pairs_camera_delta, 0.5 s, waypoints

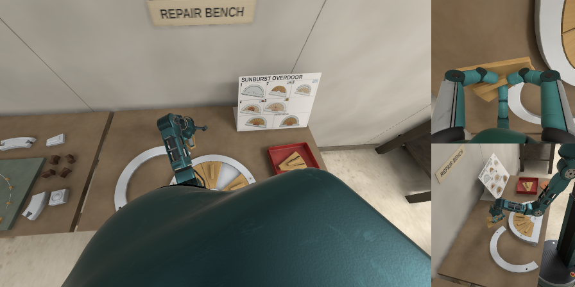R -142 -20 821, -2 46 89, -55 74 -39, 16, tips 0 -19 136, 14 8 134, -12 7 137. Base. Head -37 61. Camera 1620, 0 -49 -87

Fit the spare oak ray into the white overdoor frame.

position x=+97 y=+89 z=-50 rotation rx=+1.7 ry=+14.7 rz=+27.1 grip=-15 thumb thumb_x=+0 thumb_y=+10 thumb_z=-7 index index_x=-5 index_y=-3 index_z=-2 middle middle_x=+13 middle_y=-11 middle_z=-13 | base forward=+0 left=+0 turn_left=-0.1
